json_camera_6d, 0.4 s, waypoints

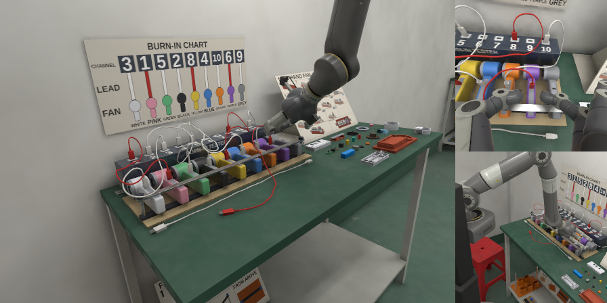R 162 -72 864, -37 47 80, 79 -29 54, 29, tips 0 -27 158, 30 124 158, 0 26 161, -30 124 157. Base. Camera 341, -7 -94 -33
{"arm": {"position": [0.162, -0.072, 0.864], "rotation": [-0.487, -0.832, 0.265, 0.790, -0.291, 0.540], "gripper": 0.029, "thumb": [0.000, -0.027, 0.158], "index": [0.030, 0.124, 0.158], "middle": [0.000, 0.026, 0.161], "ring": [-0.030, 0.124, 0.157]}, "base": [0.000, 0.000, 0.000]}

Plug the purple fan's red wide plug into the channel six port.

{"arm": {"position": [0.151, -0.073, 0.766], "rotation": [-0.170, -0.779, 0.603, 0.961, 0.005, 0.278], "gripper": 0.052, "thumb": [0.000, -0.039, 0.161], "index": [0.030, 0.125, 0.156], "middle": [0.000, 0.037, 0.162], "ring": [-0.030, 0.124, 0.158]}, "base": [0.000, 0.000, 0.000]}
